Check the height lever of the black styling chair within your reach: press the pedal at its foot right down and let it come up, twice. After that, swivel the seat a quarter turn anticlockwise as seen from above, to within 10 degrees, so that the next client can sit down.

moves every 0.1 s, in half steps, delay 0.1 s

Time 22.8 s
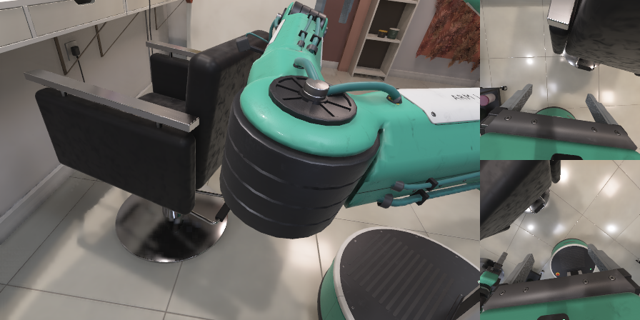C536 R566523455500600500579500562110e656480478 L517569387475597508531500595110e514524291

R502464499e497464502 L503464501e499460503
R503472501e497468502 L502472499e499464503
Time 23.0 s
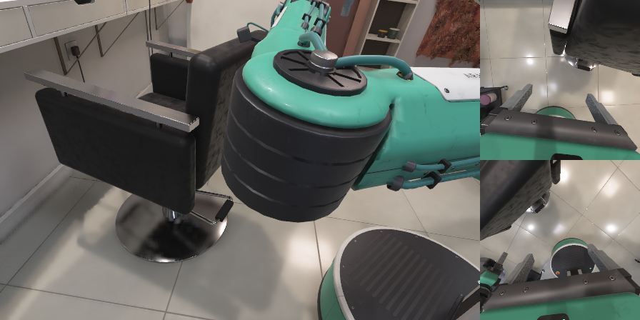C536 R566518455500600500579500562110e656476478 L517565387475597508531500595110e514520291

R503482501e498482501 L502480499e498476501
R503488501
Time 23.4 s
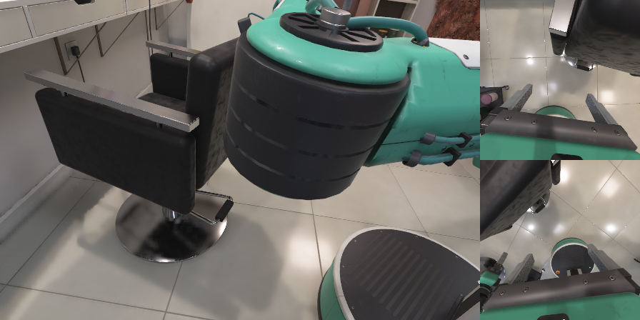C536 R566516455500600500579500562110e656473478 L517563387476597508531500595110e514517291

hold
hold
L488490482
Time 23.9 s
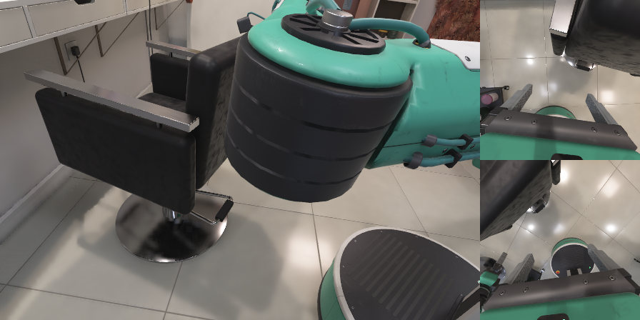C536 R566516455500600500579500562110e656473478 L513562383476597508532500595110e516517286

L430474443
L416476452499502498500
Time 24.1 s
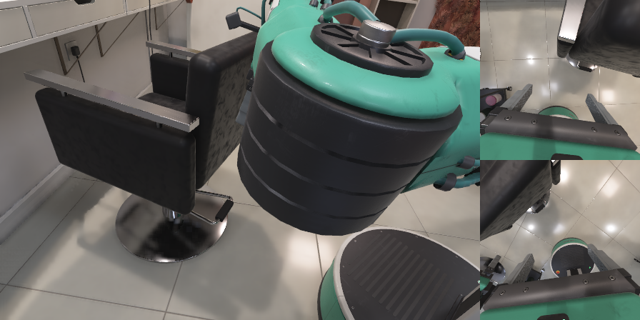C536 R566516455500600500579500562110e656473478 L505559376477597508532500595110e519517280

L409478466
L401480481499502498500
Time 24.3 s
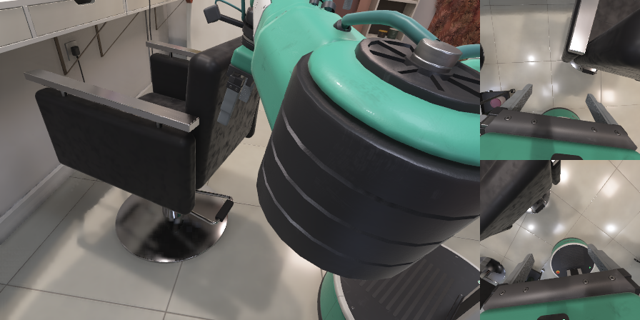C536 R566516455500600500579500562110e656473479 L495557372478597508533500594110e521517277

L400482494
L402484507498502501500
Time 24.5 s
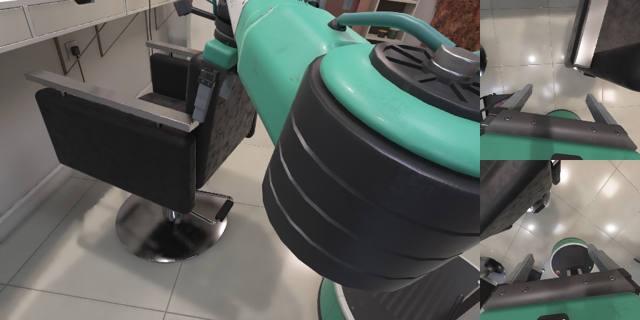C536 R566516455500600500579500562110e656473479 L487555371479597508534499594110e520517279

L401488517498502501500e476492551
R503498501 L402492528500502500500e473488558
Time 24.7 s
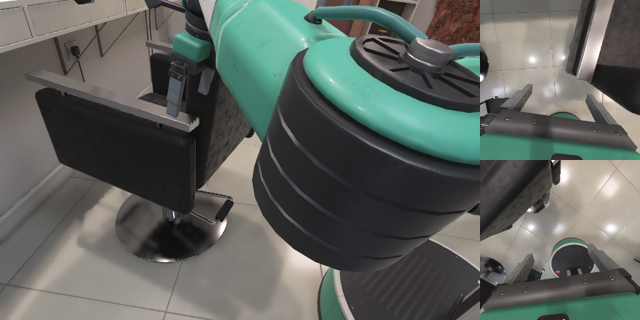C536 R566516455500600500579499562110e656473479 L473554373480598508535500594110e517516283

L404494536500502500500
L408498546
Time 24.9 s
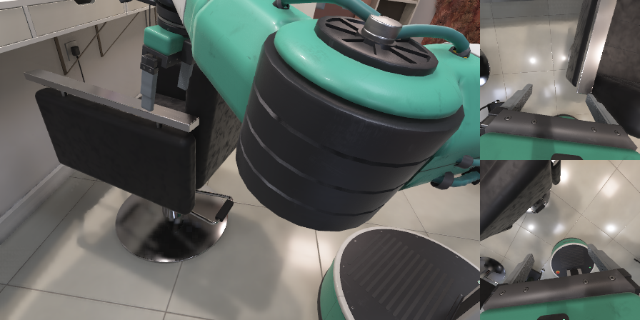C536 R566516455500600500579499562110e656473479 L462554376481598508536499593110e514515290

L412502555498502501500
L417506564498502501500
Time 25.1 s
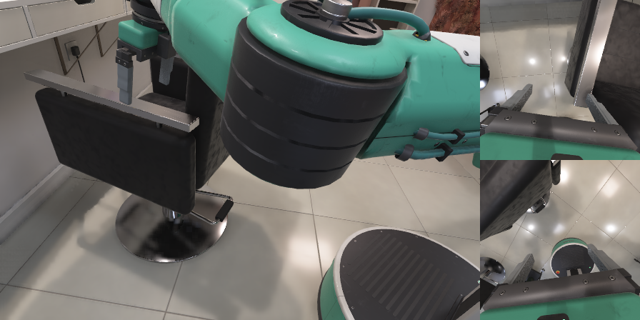C536 R566516455500600500579499562110e656473479 L454554380481598508536500593110e511515300

L423512569500502500500
L433522573500502500500e483498616
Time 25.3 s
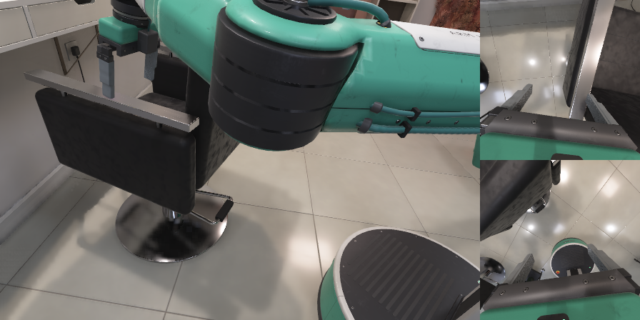C536 R566516455500600500579499562110e656473479 L442556389482598508537499593110e509515312

L442532579e490500624
L454544580498502501500
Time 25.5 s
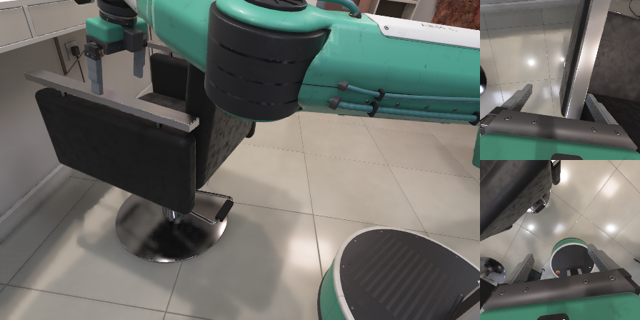C536 R566516455500600500579499562110e656473479 L435560397483598507537499593110e507514324

L469554577
L484562563
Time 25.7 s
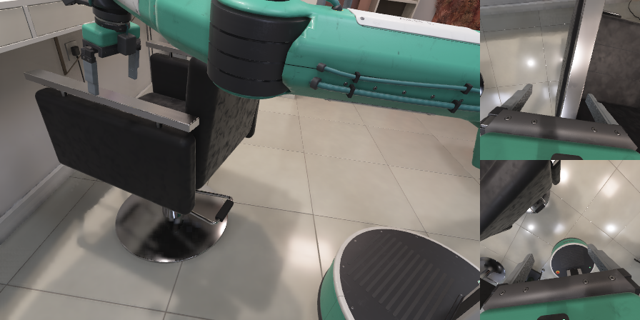C536 R566516455500600500579500562110e656473478 L432564403484598507538500592110e508517337

L495566544501502502500
L503560527500502500500
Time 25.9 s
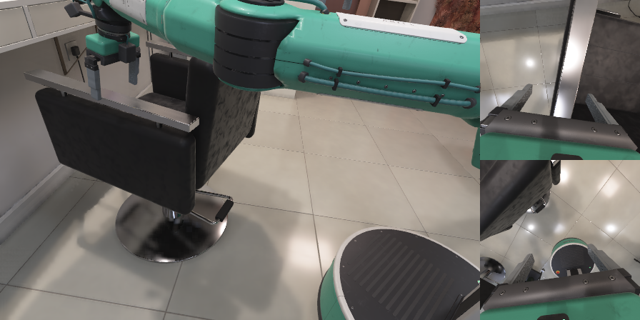C536 R566516455500600500579500562110e656473478 L430573410484598507539500592110e509520344

L505550516
L504534507
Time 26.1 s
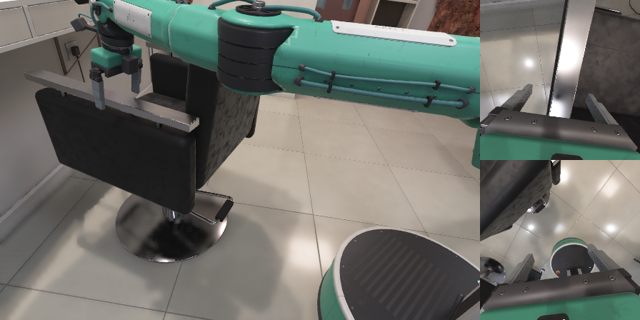C536 R566516455500600500579499562110e656473478 L430580412484599507539500592110e509523346

L504522502
L504508502
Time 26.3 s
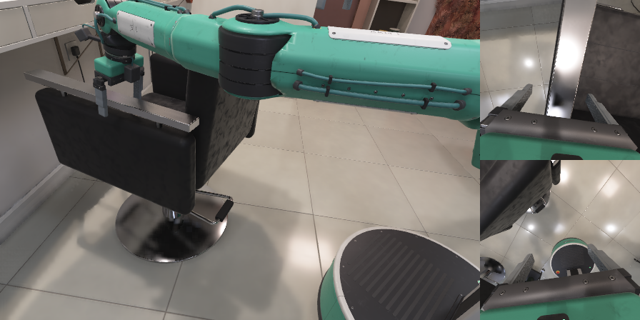C536 R566516455500600500579499562110e656473478 L430583412484598507539500592110e509524347

L506500501500502500500
hold
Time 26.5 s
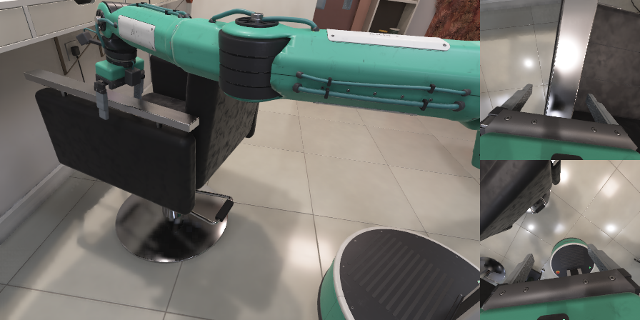C536 R566516455500600500579499562110e656473478 L430583412484598507539500592110e510525347

L503498498500500500460
L502498499500500500460
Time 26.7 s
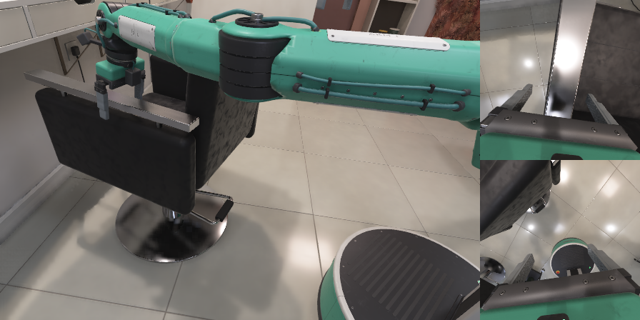C536 R566516455500600500579500562110e656473478 L431583412484599507540500592110e510525347

L503496501500500500460
L504496499500500500460
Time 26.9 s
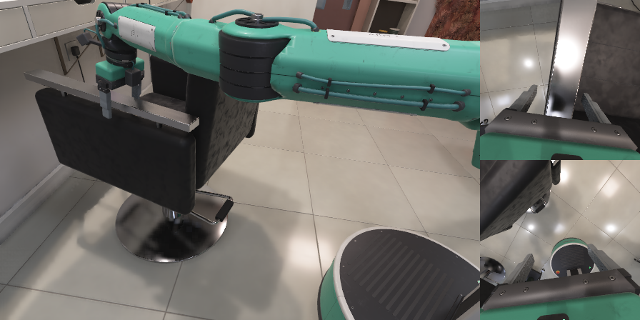C536 R566516455500600500579499562110e656473478 L430583412485599507540500592063e510525347

L503496498500500500460
L502496496500500500460
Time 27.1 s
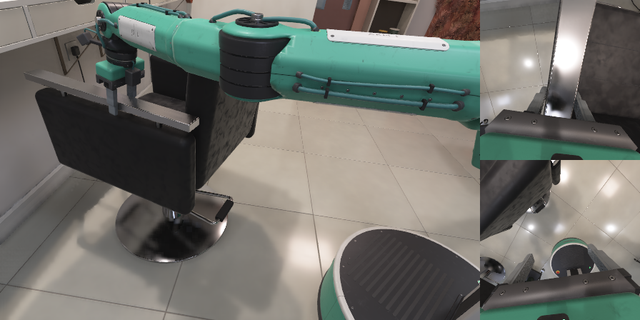C536 R566516455500600500579500562110e656473478 L431583413485599507540500592048e510525347

L502496496500500500490
L502496496500500500490
L502496496500500500490
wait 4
L514496496500494500500
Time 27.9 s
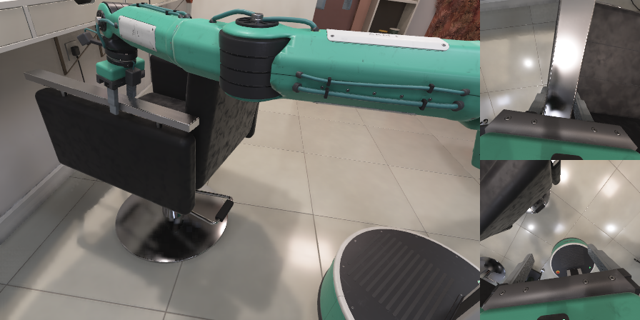C536 R566516455500600500579500562110e656473478 L431583413485599507540500592048e510525347

L528496496500490500500
L548496493500482500500e491496461
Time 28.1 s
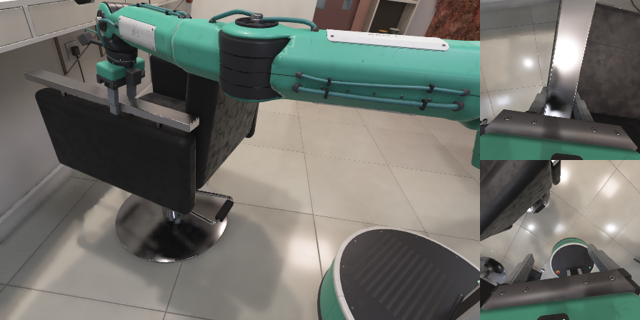C536 R566516455501600500579499562110e656473478 L432583412484598507536500593048e509525344

L563496495500476500500e493494452
R504498499 L579496496500470500500e494498451
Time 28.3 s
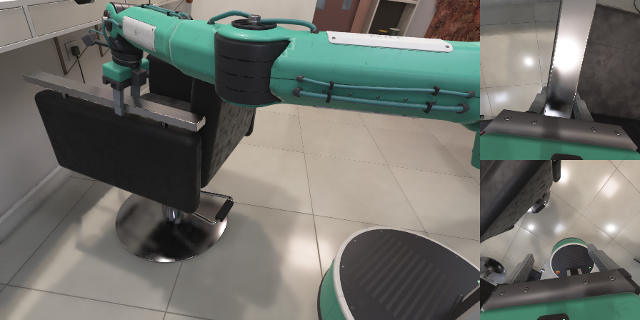C536 R566516455501600500579499562110e656473479 L438583412483598505528500596048e508524337

L588496502500466500500e497500459
L592496509499464498500e499502477
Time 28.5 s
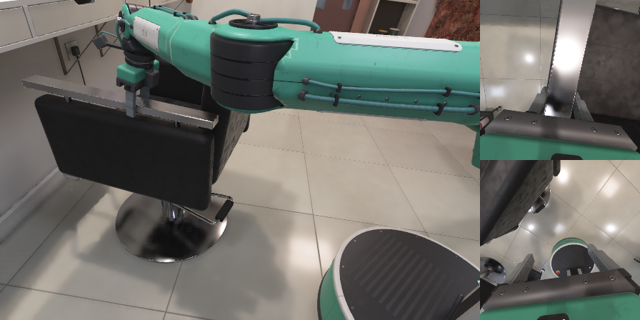C536 R566516455501600500579499562110e656473479 L447583412482598503515500599048e508523331

L592496516499464498500e501502490
L592496524501464497500e499496506
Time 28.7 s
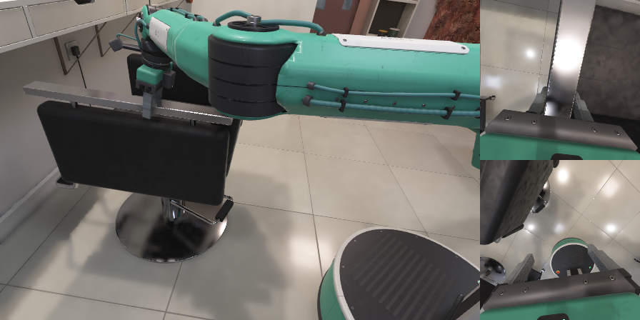C536 R566516455501600500579499562110e656473479 L456583413481598500501500600048e508523329

L589496530501464497500
L588496536499464498500
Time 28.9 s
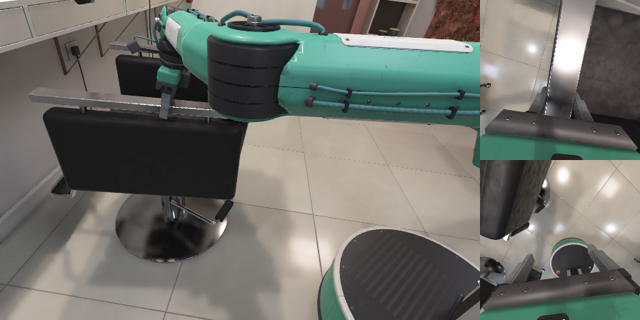C536 R566516455501600500579499562110e656474478 L463583414482598499491499600048e507523329

L585496542499464498500
L582496549501464497500
